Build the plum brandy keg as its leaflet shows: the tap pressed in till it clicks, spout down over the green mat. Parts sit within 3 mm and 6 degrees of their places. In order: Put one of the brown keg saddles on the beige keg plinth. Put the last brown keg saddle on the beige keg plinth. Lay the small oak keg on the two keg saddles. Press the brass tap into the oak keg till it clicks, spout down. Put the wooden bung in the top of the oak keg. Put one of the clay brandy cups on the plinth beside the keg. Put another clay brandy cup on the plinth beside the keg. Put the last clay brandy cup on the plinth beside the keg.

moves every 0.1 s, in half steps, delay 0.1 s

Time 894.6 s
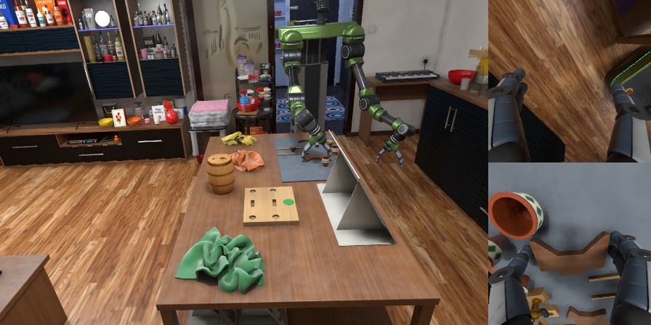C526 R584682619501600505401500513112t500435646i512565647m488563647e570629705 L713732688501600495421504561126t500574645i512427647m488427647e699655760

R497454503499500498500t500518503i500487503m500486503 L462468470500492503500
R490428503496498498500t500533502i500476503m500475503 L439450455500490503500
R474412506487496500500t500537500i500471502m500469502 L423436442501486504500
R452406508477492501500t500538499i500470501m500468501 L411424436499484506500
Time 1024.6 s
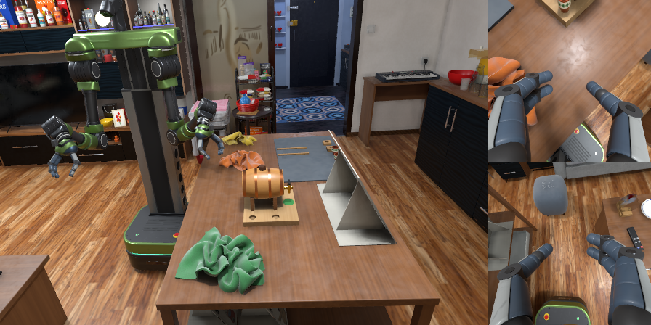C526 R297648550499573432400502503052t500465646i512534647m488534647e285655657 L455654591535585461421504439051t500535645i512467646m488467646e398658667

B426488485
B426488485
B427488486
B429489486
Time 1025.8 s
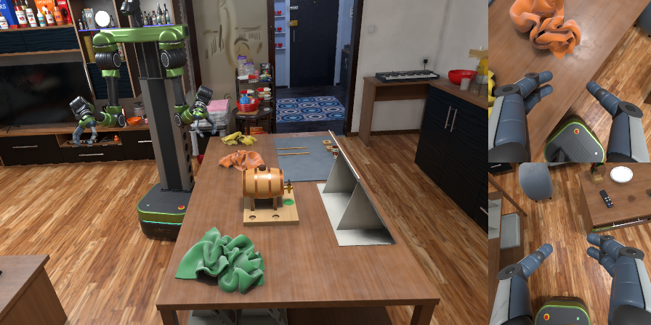C526 R280648636492573432401502514052t500465646i512534647m488534647e279655745 L441654660531585457415504448051t500535645i512467646m488467646e393658742

B479497496
B487497498
B493499499
B491503497
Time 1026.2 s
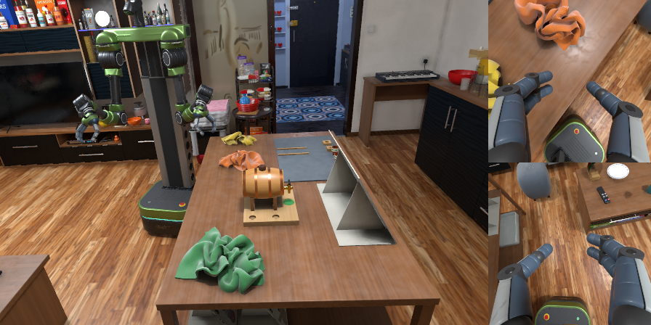C526 R279648645491573432401502515052t500465646i512534647m488534647e279655756 L440654667530585456414504449051t500535645i512467646m488467646e393658751

B482509494
B469516490
B457521487
B448525484
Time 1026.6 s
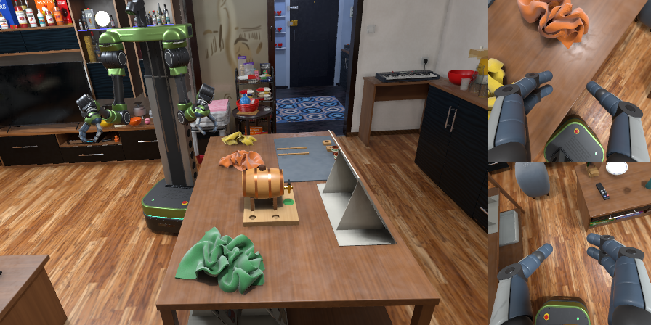C526 R282649653490574433401502517052t500465646i512534647m488534647e284655763 L443654671530585456413505451051t500535645i512467646m488467646e397658757

B443527483
B442528482
B444527482
B449525484
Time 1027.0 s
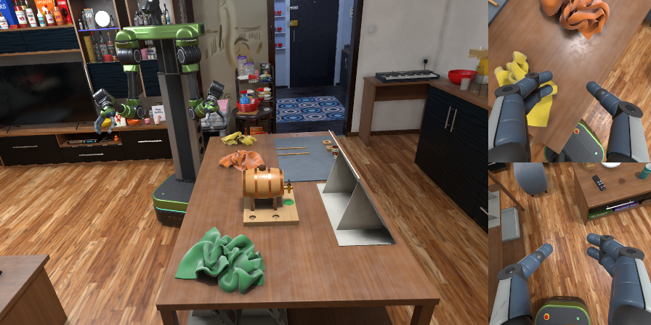C526 R292648677486573433402502522052t500465646i512534647m488534647e298655785 L455654688527585455411504455051t500535645i512467646m488467646e411658774

B457522486
B467517490
B479510493
B491504497
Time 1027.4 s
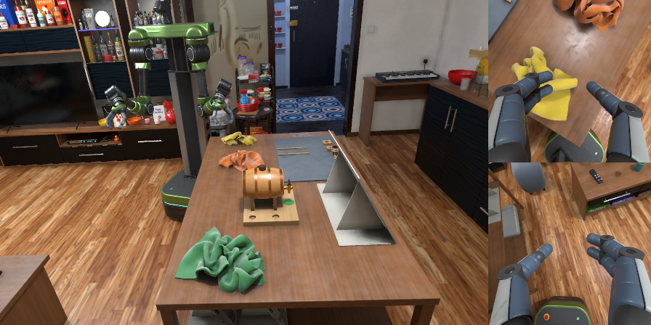C526 R301648694484573434403501525052t500465646i512534647m488534647e312655803 L464654698525585453409504458051t500535645i512467646m488467646e424658786

B497502499
B497505499
B494509497
B491514496
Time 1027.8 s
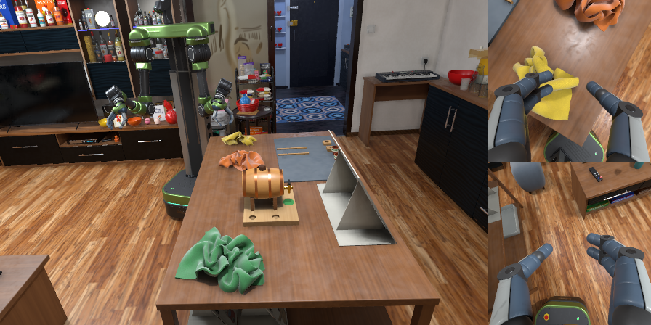C526 R301649694484573434403502526052t500465646i512534647m488534647e314655805 L463654698526585454409505459051t500535645i512467646m488467646e426658788

B488517495
B485521493
B483524492
B481528491
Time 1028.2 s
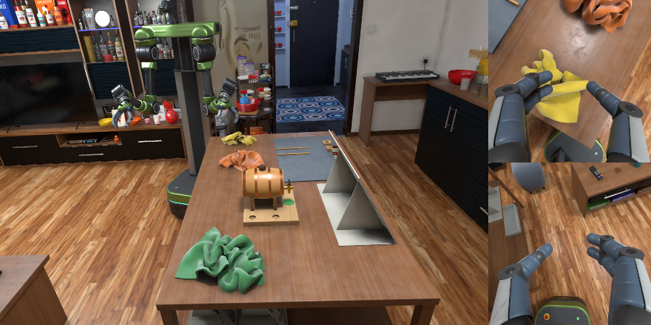C526 R308648699482573434404502528052t500465646i512534647m488534647e322655809 L471654699525585453408505460051t500535645i512467646m488467646e434658790

B479531490
B476535489
B474538488
B472541487
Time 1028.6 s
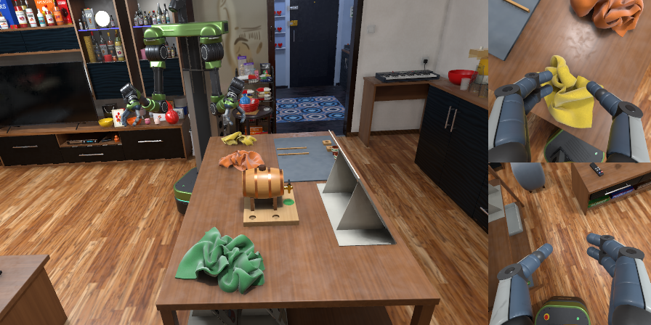C526 R320648705481573435405502530052t500465646i512534647m488534647e336655814 L483654701523585452407505463051t500535645i512467646m488467646e447658792

B470544486
B468547485
B466549484
B464552484
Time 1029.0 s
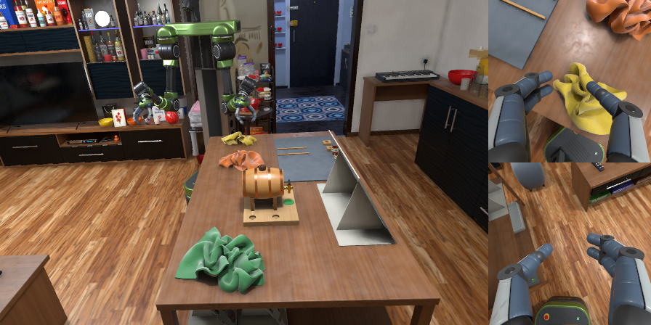C526 R337648713478573436406502534052t500465646i512534647m488534647e356655821 L499654702521585452406505467051t500535645i512467646m488467646e467658795

B463554483
B462556482
B460558481
B459560481
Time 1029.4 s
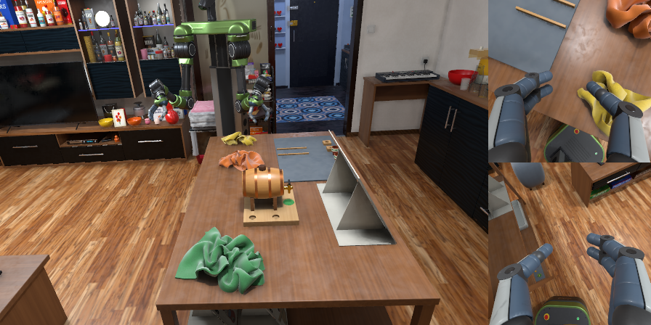C526 R358648722475573437408502539052t500465646i512534647m488534647e382655829 L519654703519585451404505472051t500535645i512467646m488467646e491658798

B458562481
B458563480
B457564480
B456564479
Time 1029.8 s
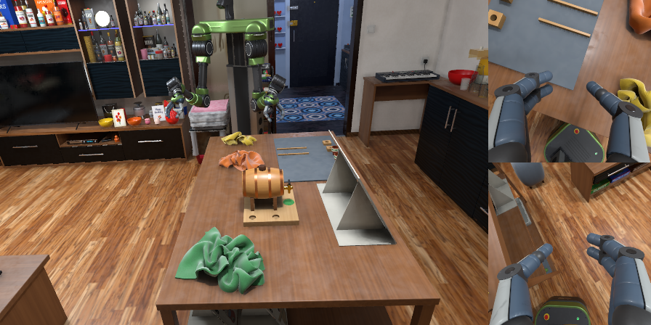C526 R382648732471573438410502544052t500465646i512534647m488534647e412655837 L542654703516585449403505477051t500535645i512467646m488467646e519658799

B456565479
B456566479
B456566480
B455566480
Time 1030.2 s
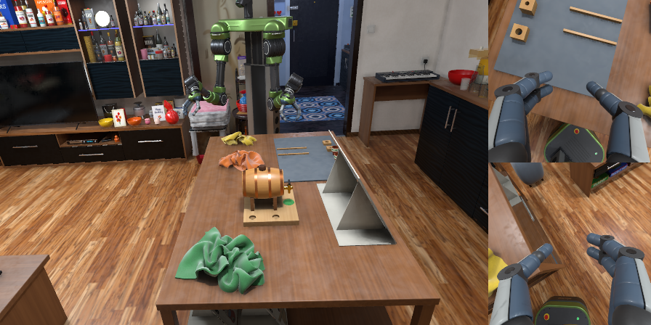C526 R408648740467573440413502550052t500465646i512534647m488534647e444655843 L566654702513585449402505483051t500535645i512467646m488467646e549658798

B455565479
B456565479
B457564480
B457563480
